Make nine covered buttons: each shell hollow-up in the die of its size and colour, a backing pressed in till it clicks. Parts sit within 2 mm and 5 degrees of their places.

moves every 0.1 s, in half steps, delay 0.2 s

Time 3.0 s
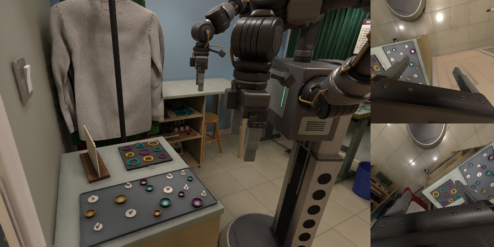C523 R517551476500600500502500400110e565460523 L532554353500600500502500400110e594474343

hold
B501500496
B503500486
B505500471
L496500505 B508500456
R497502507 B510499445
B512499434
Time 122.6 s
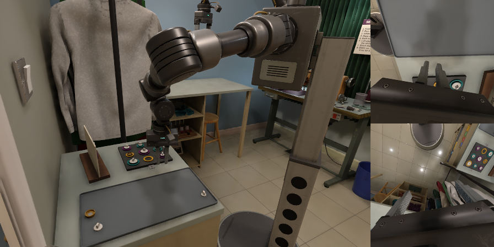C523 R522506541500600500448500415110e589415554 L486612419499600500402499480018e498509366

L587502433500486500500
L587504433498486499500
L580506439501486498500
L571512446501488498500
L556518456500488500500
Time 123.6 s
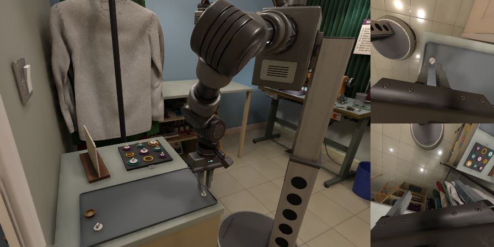C523 R523506541500600500448500415110e589415554 L519616393500600500408500460018e517500349

L499514502
L499528502
L500530500
L500524500
hold
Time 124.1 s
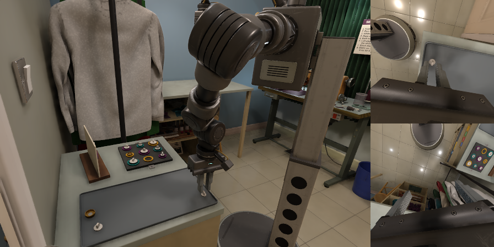C523 R523506541500600500448500415110e589415554 L519620393500600500408500460018e515503351

L502504501
hold
L502500501500500500482
hold
hold
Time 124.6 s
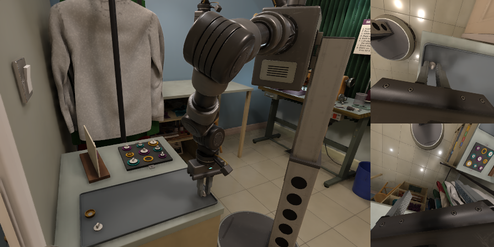C523 R523506541500600500448500415110e589415554 L519622393500600500408500460018e514504351

hold
hold
hold
L500490500
L500472500
L493458506
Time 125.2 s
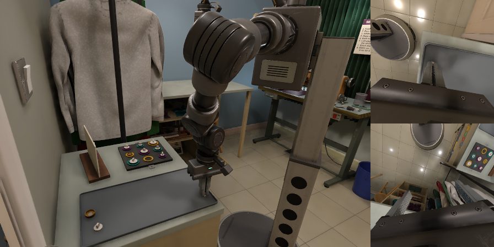C523 R523506541500600500448500415110e589415554 L519622393500600500408500460004e515504351

L478452517500496500500
L462458530500492500500
L444470542500490500500
L428482555500488500500
L417492564498486499500
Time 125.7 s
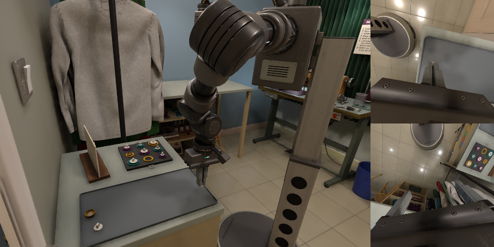C523 R523506541500600500448500415110e589415554 L515613396499600500409500458004e516500350

L413496567498486499500e432530557
L412498568500488500500e432520561
L412498568499488502500e436518563
L415500567500488500500e442520565
L412500568500488500500
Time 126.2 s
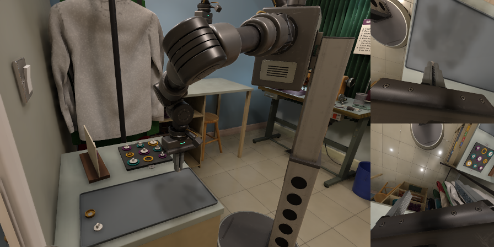C523 R522506541500600500448500415110e589415554 L492610414500600500415500447004e499508364

L413498567500488500500
L413500567500488500500
L412500568499488502500
L415500567499488502500
L415500567499488502500e460506583
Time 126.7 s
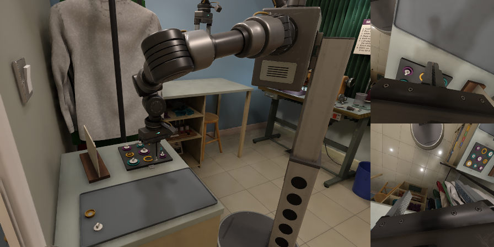C523 R522506541500600500448500415110e589415554 L470610431501600500422501438004e486512383

L417502564500486500500e464504585
L422506560499486502500e472506581
L435512549499488502500
L450514538501492503500
L471514523502494501500
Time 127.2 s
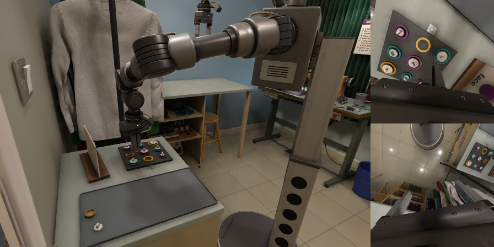C523 R523506541500600500448500415110e589415554 L451611446501600500429500430004e479514400

L488506508
hold
hold
hold
L500516500
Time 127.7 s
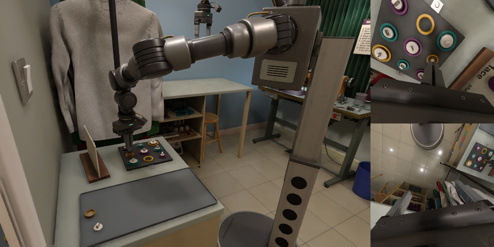C523 R523506541500600500448500415110e588415554 L443613452500600501432500427004e477516409

L500530500
L500532500
L500522500
L502520501
L500520500
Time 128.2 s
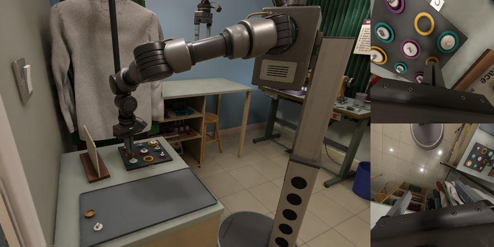C523 R522506541500600500448500415110e588415554 L443618452500600500432500427004e477519411

L500524500
L501528498
L501532498
L501534498499500497500
hold
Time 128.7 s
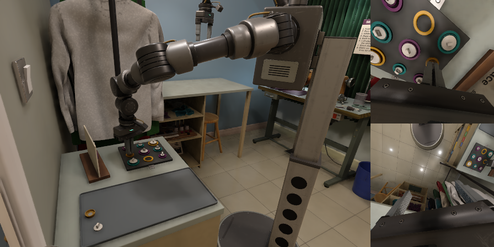C523 R524505541500600500448500415110e588415554 L443619452499600501432500427004e477520411

hold
hold
hold
L501516498
L501504498501502498510
L501502498
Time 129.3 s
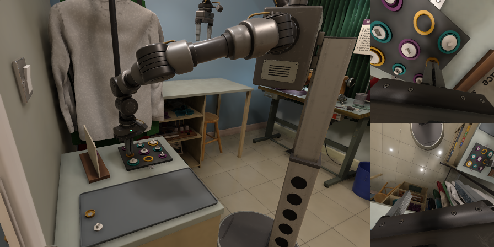C523 R524505541500600500448500415110e588415554 L443619452499600500432499426004e477520412

L501500498500500500500
hold
L502498501
L500486500
L501472498500498500526
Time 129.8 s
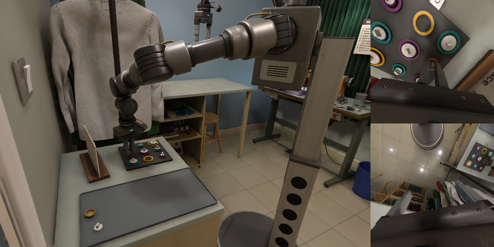C523 R523505541500600500448500415110e589415554 L444619451500600500432500427014e477520411

L511468487500492500500
L528474472500484500500
L538480448500476500500e516484433
L539486425501470498500e523484421
L528492403501466498500e530484413
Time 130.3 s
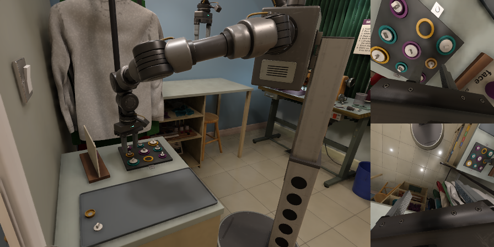C523 R522506541500600500448500415110e589415554 L447613448499600500438500422040e479516401

L515498392501466498500e537488413
L502500387500468500500e538488420
L491500387500468500500e536484432
L482498387500468500500
L475500389500466500500
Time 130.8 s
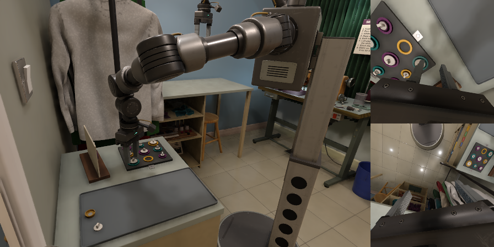C523 R522506541500600500448500415110e589415554 L451612422499600500463500407040e488512381

L468500390500466500500
L465500389500468500500
L461500392500468500500
L461502394498468499500
L459506404498468499500
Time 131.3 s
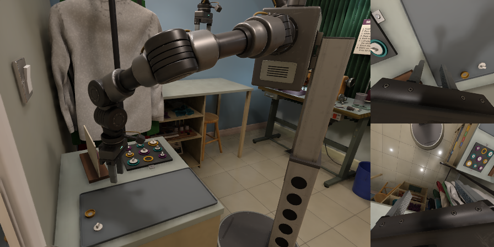C523 R523506541500600500448500415110e589415554 L445612396500600501489501401040e492511373

L461512415499468502500
L468520434499470502500
L476522452497478501500
L486514475498488499500
hold
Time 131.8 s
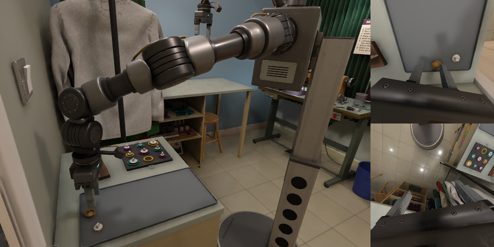C523 R523506541500600500448500415110e589415554 L435615371500600501519501402040e488518382

hold
hold
L503514499
L503530499
L502534501e499520514
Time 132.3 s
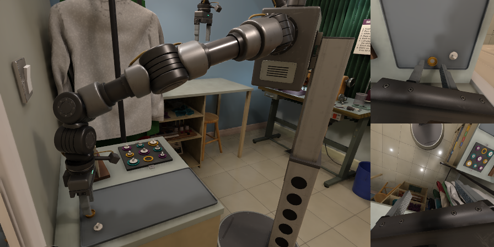C523 R523506541500600500448500415110e589415554 L433616369500600500522500403040e487519385

L499524502e499514513
L499512502e501506507
L500504500e500504504
Le501502503
L500498500499500502483
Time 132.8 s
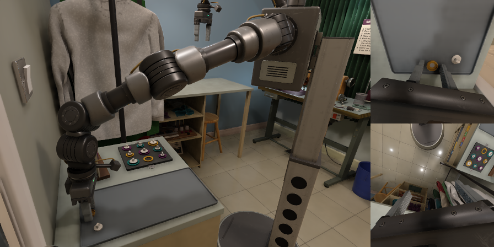C523 R522506541500600500448500415110e589415554 L433622369500600500523500403040e486523388

hold
L500500500500500500500
hold
hold
hold
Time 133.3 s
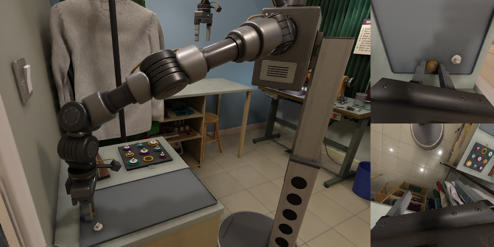C523 R523506541500600500448500415110e589415554 L434622369500600500522500403027e487523388

L500496500500500500495
L500480500
L501464503
L509454514500508500500
L517456533500516500500
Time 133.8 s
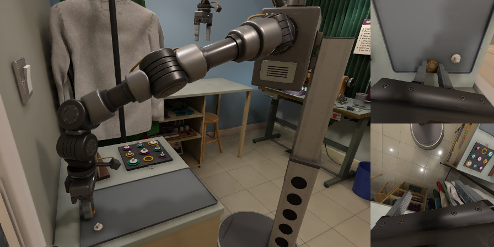C523 R522506541500600500448500415110e589415554 L433619369500600500523500403027e487520385

L523462555500526500500
L529474572501530498500
L536486588501532498500
L539494595500534500500
L542498601500534500500
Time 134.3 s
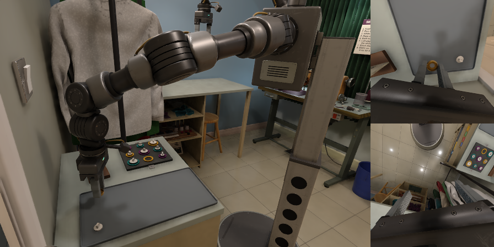C523 R523506541500600500448500415110e589415554 L440611384500600500501500400027e492511374

L542498599503532499500
L542500599503532499500
L542500599501534498500
L542500601500534500500e480502529
L540500600500534500500
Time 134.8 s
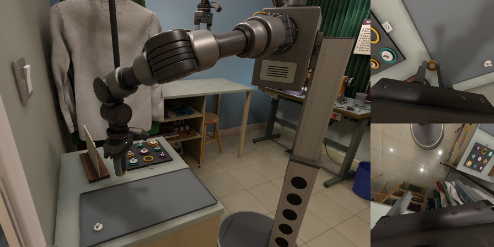C523 R523506541500600500448500415110e589415554 L450610409500600500472500404027e491511375

L541500598500532500500
L541502596501532498500
L538506593501534498500
L535512581500532500500
L528518565500528500500
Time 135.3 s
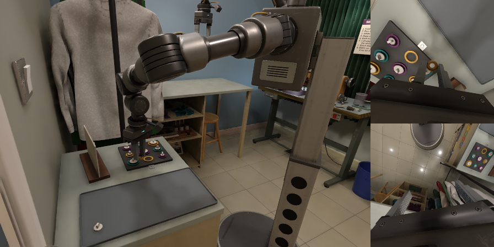C523 R523506541500600500448500415110e589415554 L461611434500600500445500417027e485514386

L520520547500522500500
L510512523
L503504508500504500500
L500500500
hold
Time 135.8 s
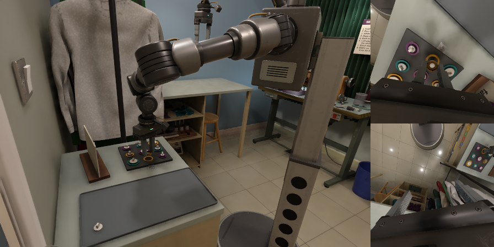C523 R522506541500600500448500415110e589415554 L465614444500600500432500426027e482517393

hold
hold
L500516500e498502506
L498532499
L498532499
L500522500500500500510
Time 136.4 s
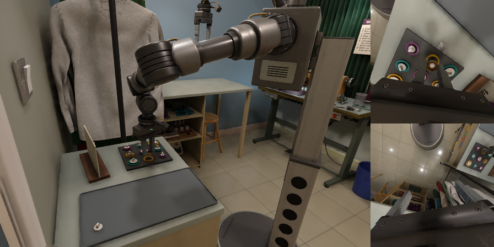C523 R523506541500600500448500415110e589415554 L465615444500600500432500427027e482517394

L500512500500500500508
hold
hold
L502496501
L502484501
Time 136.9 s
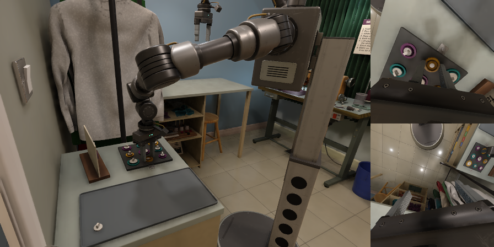C523 R523506541500600500448500415110e589415554 L465621444500600500432500427035e482520395

L499470497502502501483
L496464483502508501500
L491468462500514500500
L487476437500522500500
L479484416500528500500
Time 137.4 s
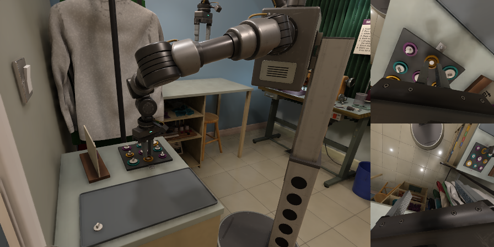C523 R523506541500600500448500415110e589415554 L464615442500600500429500429018e483516390

L475490400500530500500
L475494391500532500500
L474498386498532499500e532476446
L474500386500530500500e529478454
L472500387499530502500
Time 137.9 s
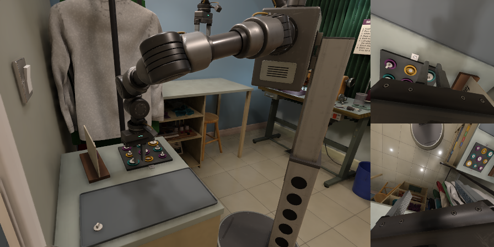C523 R522506541500600500448500415110e589415554 L458612418500600501414500449018e491510375

L472500387499532502500
L472498387500532500500
L472498387500530500500
L474500388499530502500
L475502391497530501500
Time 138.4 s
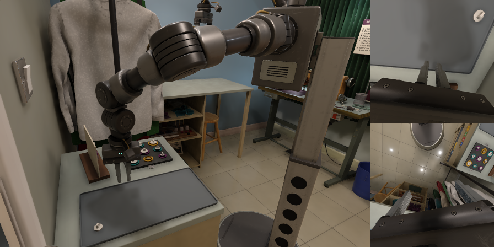C523 R523506541500600500448500415110e589415554 L451612389500600501403500474018e497507367

L477508396498532499500
L475512411500532500500
L481518428499526502500
L487520447499520502500
L494512472499512502500
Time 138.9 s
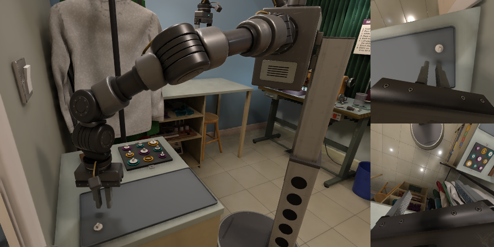C523 R523506541500600500448500415110e589415554 L445613365500600501400500499018e497509368

hold
L500498500
hold
hold
L501516503
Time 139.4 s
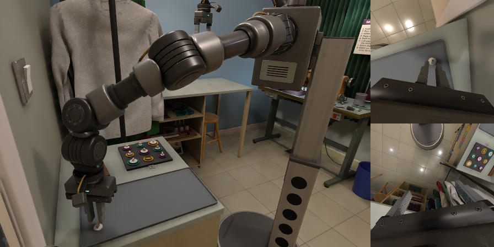C523 R523506541500600500448500415110e589415554 L443616358499600500400499509018e495512370

L501532503
L501534503
L500524500
L500512500
hold
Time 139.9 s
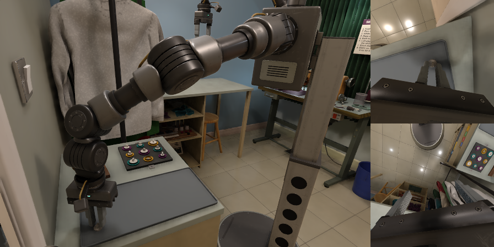C523 R523506541500600500448500415110e589415554 L443621358500600500400499508018e494516372

hold
L500498500500500500482
L500500500
hold
hold
hold
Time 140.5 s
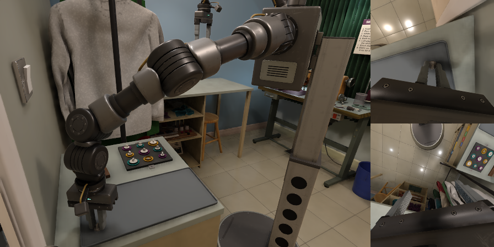C523 R523506541500600500448500415110e589415554 L443622358499600500400499508009e494517373

hold
L500496500
L500480500
L500464504
L505454519
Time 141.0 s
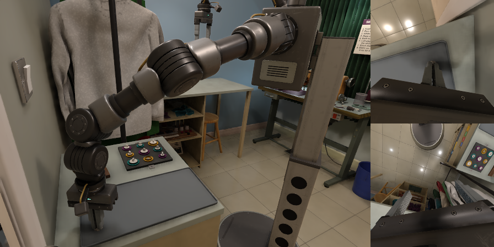C523 R523506541500600500448500415110e589415554 L443622358499600500400499508004e494517373

L510454539
L519462561e513462473
L521474582e507468483
L525486600e503482493
L527492610
